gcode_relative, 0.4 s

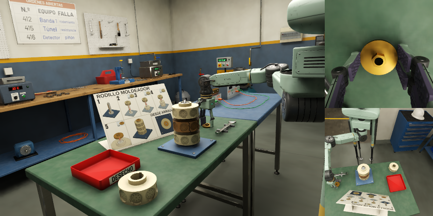R 787 -206 821, 0 0 -100, 100 -5 0, 56. Base. Camera -29 759 1213, 77 -60 -22, -63 -77 -8

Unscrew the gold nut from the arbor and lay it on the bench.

G91 G1 X0.2 Y-0.3 Z-0.8 A0.0 B0.0 C0.0 S54.3
